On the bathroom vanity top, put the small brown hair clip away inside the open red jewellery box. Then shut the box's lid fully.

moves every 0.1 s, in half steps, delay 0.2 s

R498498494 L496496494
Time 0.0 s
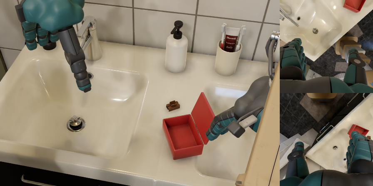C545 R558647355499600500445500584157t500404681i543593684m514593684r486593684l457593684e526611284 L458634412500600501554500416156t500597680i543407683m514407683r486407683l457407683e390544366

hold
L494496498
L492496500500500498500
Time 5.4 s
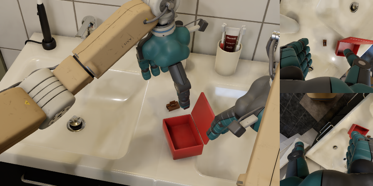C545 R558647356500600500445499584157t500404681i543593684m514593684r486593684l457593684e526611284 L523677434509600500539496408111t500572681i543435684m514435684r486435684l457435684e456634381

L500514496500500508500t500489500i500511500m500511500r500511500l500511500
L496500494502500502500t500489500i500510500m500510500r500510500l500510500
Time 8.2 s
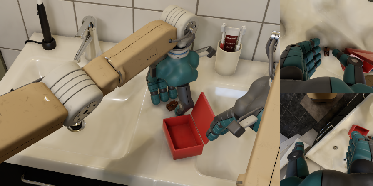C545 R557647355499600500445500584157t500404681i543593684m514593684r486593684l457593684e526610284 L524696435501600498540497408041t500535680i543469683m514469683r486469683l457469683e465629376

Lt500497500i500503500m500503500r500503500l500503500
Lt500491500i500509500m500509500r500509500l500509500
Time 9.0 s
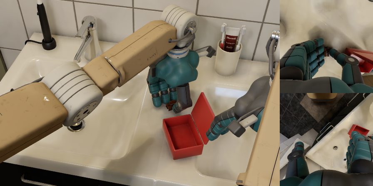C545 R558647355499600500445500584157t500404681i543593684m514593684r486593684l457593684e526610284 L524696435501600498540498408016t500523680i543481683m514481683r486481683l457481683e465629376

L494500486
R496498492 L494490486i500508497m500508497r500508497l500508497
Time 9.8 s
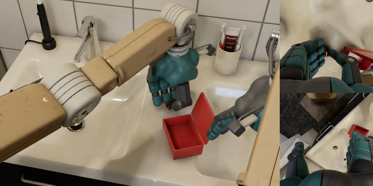C545 R558647356499600500445500584157t500404681i543593684m514593684r486593684l457593684e526611284 L524694435501600497540497408012t500520679i543482683m514482683r486482683l457482683e464630377

hold
L494494490
hold
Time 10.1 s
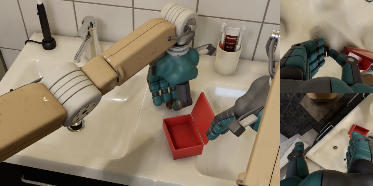C545 R558647356499600500445500584157t500404681i543593684m514593684r486593684l457593684e526610284 L524694435501600497540497408012t500520679i543482683m514482683r486482683l457482683e464630377

L492494490
hold
L494494490
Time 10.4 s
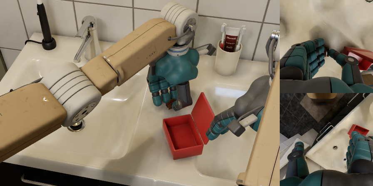C545 R558647356499600500445500584157t500404681i543593684m514593684r486593684l457593684e526610284 L524694435501600497540497408012t500520679i543482683m514482683r486482683l457482683e463630377

hold
R496492492 L496490490
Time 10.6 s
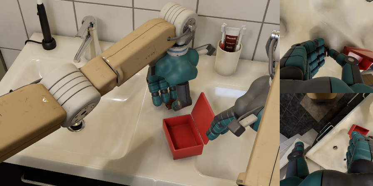C545 R558647356499600500445500584157t500404681i543593684m514593684r486593684l457593684e526610284 L524694435501600497540497408012t500520679i543482683m514482683r486482683l457482683e463631377

R496482492e498460502 L494478492e516460496
R496466490e498444502 L494462492e516440496
R496452490e498434500 L494448492e516430496
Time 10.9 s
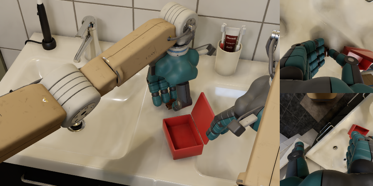C545 R558646356499600499445500584157t500404681i543593684m514593684r486593684l457593684e526609284 L524693435501600497540497408012t500520679i543482683m514482683r486482683l457482683e463629377

R494448490e498430502 L494444488e516434496
R496456490e496436502 L494452490e516436496
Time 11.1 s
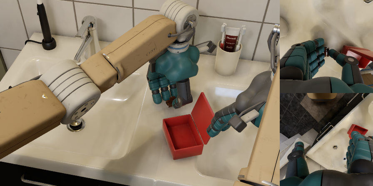C545 R558641356499600500445500584157t500404681i543593684m514593684r486593684l457593684e525604284 L524688435502600497540497408012t500520679i543482683m514482683r486482683l457482683e463624377

R496464490e496442502 L494462492e516438496
R496468492e496446502 L492466490e516440494
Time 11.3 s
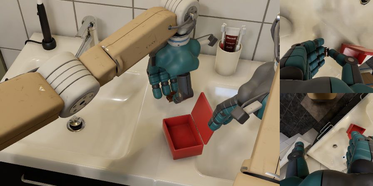C545 R557637356499600500445500584157t500404681i543593684m514593684r486593684l457593684e525599284 L524684435502600497540497408012t500520679i543482683m514482683r486482683l457482683e464620377

R496464492e496442502 L494460490e516438494
R496462492e496442502 L494458490e516438496
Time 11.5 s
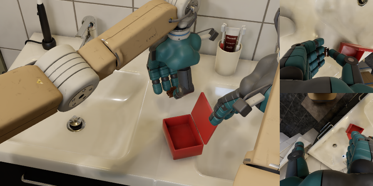C545 R558633355499600499445500584157t500404681i543593684m514593684r486593684l457593684e525596284 L524680435501600497540497408012t500520679i543482683m514482683r486482683l457482683e464616377

R496464492e496444502 L492462488e516440496
R496462492e496442502 L492460488e516436494
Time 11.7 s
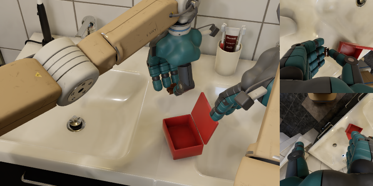C545 R558629355499600499445500584157t500404681i543593684m514593684r486593684l457593684e525592284 L524675435501600497540497408012t500520679i543482683m514482683r486482683l457482683e464611376

R496460492e496438502 L494456490e516432496
R496460492e496438502 L494456488e516434496
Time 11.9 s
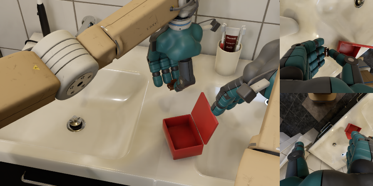C545 R558626355499600500446500584157t500404681i543593684m514593684r486593684l457593684e525588284 L524673435501600497540497408012t500520679i543482683m514482683r486482683l457482683e464607376

R496464492e496440502 L492460488e516434494
R496472492e496448502 L492468488e518434494
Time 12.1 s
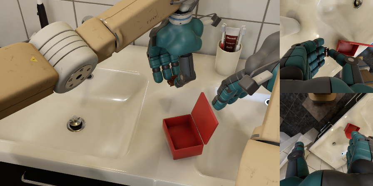C545 R558622355499600500445500584157t500404681i543593684m514593684r486593684l457593684e525583283 L524669435501600497540497408012t500520679i543482683m514482683r486482683l457482683e464602376

R496486492 L492482488t500487496m500508497r500508497
hold
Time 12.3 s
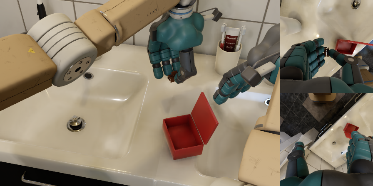C545 R558618355499600500445500584157t500404681i543593684m514593684r486593684l457593684e525580283 L524665435501600497540497408012t500520679i543482683m514482683r486482683l457482683e464597376

R496498490
hold
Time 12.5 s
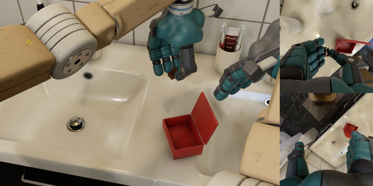C545 R558618355499600499445500584157t500404681i543593684m514593684r486593684l457593684e525579283 L524664435501600497540497408012t500521679i543482683m514482683r486482683l457482683e464597376

hold
L492492484500490500500
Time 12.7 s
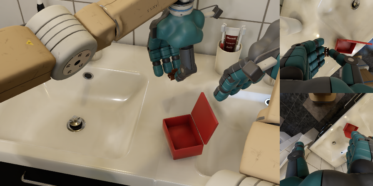C545 R558617355499600499445500584157t500404681i543593684m514593684r486593684l457593684e525579283 L524665435501600497540497408012t500521679i543482683m514482683r486482683l457482683e464597376

L492494480498480500500
L492496476496472500500
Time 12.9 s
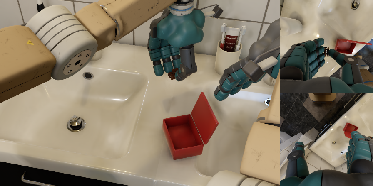C545 R558617355499600500445500584157t500404681i543593684m514593684r486593684l457593684e525579283 L524664435501600497541497409012t500521679i543482683m514482683r486482683l457482683e464597376

L492496474494466502500
L494496474494464502500
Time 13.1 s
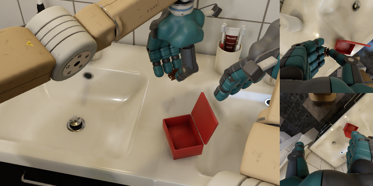C545 R558617355499600500446500584157t500404681i543593684m514593684r486593684l457593684e525579283 L524664434501600496549496413012t500521679i543482683m514482683r486482683l457482683e464599376

L496494474496464500500
L492496474496464502500
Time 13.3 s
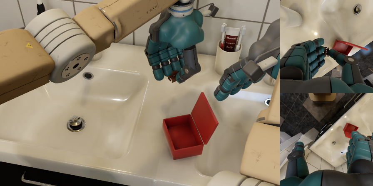C545 R558617355499600499446500584157t500404681i543593684m514593684r486593684l457593684e525579283 L524665432501600494560494421012t500521679i543482683m514482683r486482683l457482683e464598376

L492496476494464502500
L496496476492464502500
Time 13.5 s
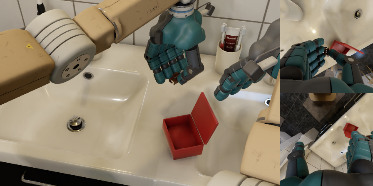C545 R558617355499600500445500584157t500404681i543593684m514593684r486593684l457593684e525579283 L524665430502600493571494430012t500521679i543482683m514482683r486482683l457482683e463601376

L494498476494464502500
L496496476494464502500
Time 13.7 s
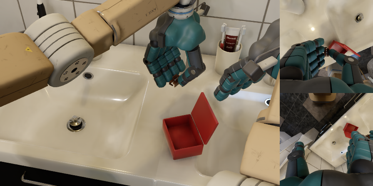C545 R558617355499600500446500584157t500404681i543593684m514593684r486593684l457593684e525579283 L524665429502600491580493440012t500521679i543482683m514482683r486482683l457482683e463601376

L494498476494466504500
L496494478494466504500
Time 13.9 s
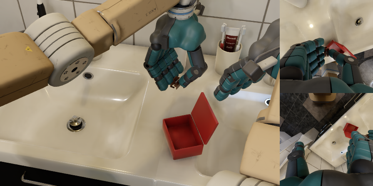C545 R558617355499600499445500584157t500404681i543593684m514593684r486593684l457593684e525579283 L524666427502599488589492455012t500521679i543482683m514482683r486482683l457482683e462602375

L496496476494464504500
L494496476494464504500
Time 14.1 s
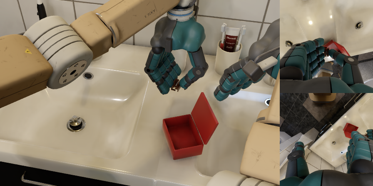C545 R558617355499600500445500584157t500404681i543593684m514593684r486593684l457593684e525579283 L524666425502599487593493464012t500521679i543482683m514482683r486482683l457482683e462602375

L494496476494464506500
L494498478494464506500
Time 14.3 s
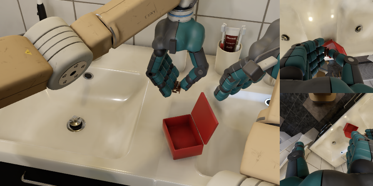C545 R558617355499600500445500584157t500404681i543593684m514593684r486593684l457593684e525579283 L525666424503599485597494477012t500521679i543482683m514482683r486482683l457482683e461604375

L498496478494466504500
L496496478492466506500
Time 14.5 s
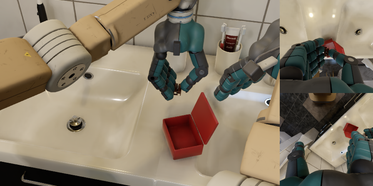C545 R558617355499600500445500584157t500404681i543593684m514593684r486593684l457593684e525579283 L524666422503598482600496495012t500521679i543482683m514482683r486482683l457482683e461604375

L496496478492466506500
L496496478494464506500
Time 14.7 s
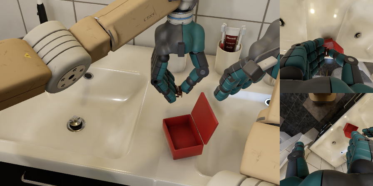C545 R558617355499600499445500584157t500404681i543593684m514593684r486593684l457593684e525579283 L525666421503598481600498504012t500521679i543482683m514482683r486482683l457482683e461604375

L494498476494464508500
L496496478494466508500
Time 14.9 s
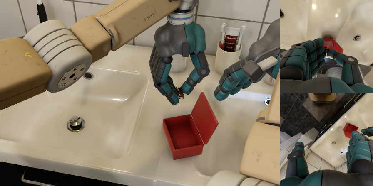C545 R558617355499600500445500584157t500404681i543593684m514593684r486593684l457593684e525579283 L525667419503598478598501518012t500521679i543482683m514482683r486482683l457482683e461605375

L496498478494466508500
L496498478494464508500
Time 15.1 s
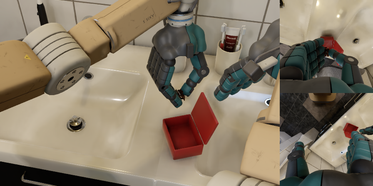C545 R558617355499600500445500584157t500404681i543593684m514593684r486593684l457593684e525579283 L525667417503597476594505534012t500521679i543482683m514482683r486482683l457482683e461606375

L496496478492464508500
L496496478492466508500
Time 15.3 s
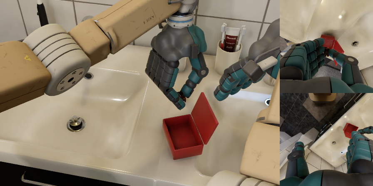C545 R558617355499600500445500584157t500404681i543593684m514593684r486593684l457593684e525579283 L525667416503597475590508543012t500521679i543482683m514482683r486482683l457482683e460607375

L496496478494466508500
L496496478494466508500
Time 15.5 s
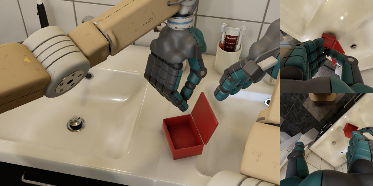C545 R558617355499600500445500584157t500404681i543593684m514593684r486593684l457593684e525579283 L525667414504596472581513557012t500521679i543482683m514482683r486482683l457482683e460607375

L496496480492466510500
L498498478492466510500
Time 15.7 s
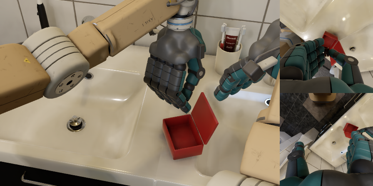C545 R558617355499600500445500584157t500404681i543593684m514593684r486593684l457593684e525579283 L525668412504596471572517567012t500521679i543482683m514482683r486482683l457482683e459608374

L498498478494466510500
L496498478494466510500
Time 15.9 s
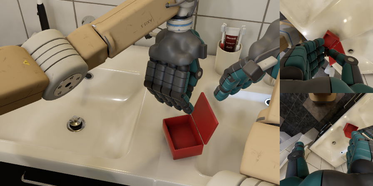C545 R558617355499600500445500584157t500404681i543593684m514593684r486593684l457593684e525579283 L525668411504595469564521574012t500521679i543482683m514482683r486482683l457482683e460608374

L496496478492466510500
L498496480492468510500
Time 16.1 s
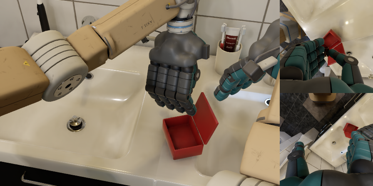C545 R558617355499600500445500584157t500404681i543593684m514593684r486593684l457593684e525579283 L525668409505595468553525581012t500521679i543482683m514482683r486482683l457482683e459610374

L498496480492468512500
L498498480492468512500
